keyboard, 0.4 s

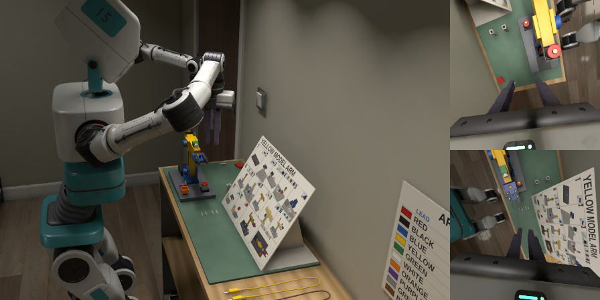R -26 586 1408, 0 100 1, 99 1 -16, 17. L -71 687 1784, 11 99 1, -98 11 -16, 58. Base. Camera 1706, 1 40 91, 100 -3 0

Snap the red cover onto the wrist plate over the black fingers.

R> d21 r21 s37 e8 L> d50 f56 w26 i5 e24 l2
